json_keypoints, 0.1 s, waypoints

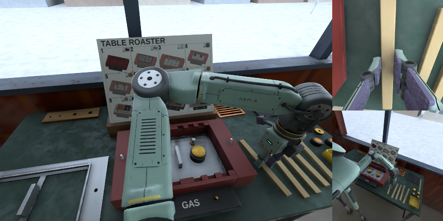R 439 -373 33, 0 0 -100, 14 -99 0, 19. Base. Camera 240 -15 478, 75 -13 -65, -17 -99 0
{"arm": {"points": [439.9, -373.4, 153.4, 436.7, -354.0, 33.4, 442.1, -392.9, 33.4]}, "base": [0.0, 0.0, 0.000]}

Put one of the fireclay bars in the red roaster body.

{"arm": {"points": [442.2, -360.8, 222.4, 439.8, -347.2, 102.4, 443.7, -374.7, 102.4]}, "base": [0.1, 0.1, 0.000]}
